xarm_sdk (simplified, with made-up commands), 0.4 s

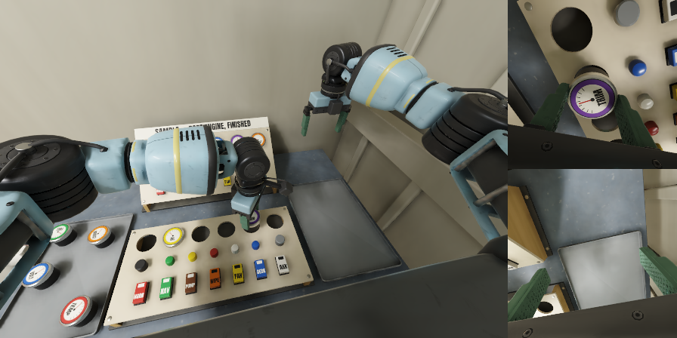R 605 -342 1090, 1 0 -100, -1 -100 0, 110. L 408 -66 967, -1 0 -100, -83 56 1, 57. Base. Head -11 44. Camera 116 -16 1430, 71 -14 -69, -20 -98 0
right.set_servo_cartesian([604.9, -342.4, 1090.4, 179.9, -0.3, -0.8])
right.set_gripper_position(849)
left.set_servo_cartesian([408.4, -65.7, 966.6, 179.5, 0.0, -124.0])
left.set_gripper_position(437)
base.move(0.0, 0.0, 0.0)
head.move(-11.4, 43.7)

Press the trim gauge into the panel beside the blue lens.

right.set_servo_cartesian([604.8, -342.4, 1090.4, 179.9, -0.3, -0.8])
left.set_servo_cartesian([407.7, -67.1, 948.3, 179.5, 0.0, -123.9])
left.set_gripper_position(328)
head.move(-11.4, 43.6)
